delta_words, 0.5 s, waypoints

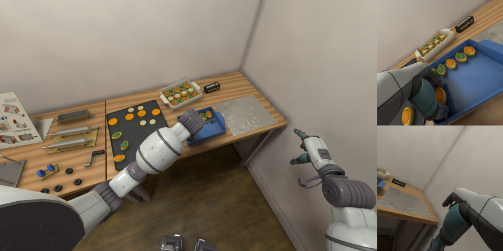R 480 583 317, 9 83 55, 14 -56 82, 86, tips 21 -14 152, 22 130 153, 9 54 93. L 0 686 451, 4 99 -9, 36 -10 -93, 49, tips 21 -21 153, 33 -91 155, 9 -91 155. Base. Head 9 53. Camera 1519, 0 80 60, 100 0 0

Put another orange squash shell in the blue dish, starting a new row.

R right 1 away 1 open 1t500500500i500500500m500500500 L right 0 tipaway 0 open 5t500503500i500497500m500497500 B500500500
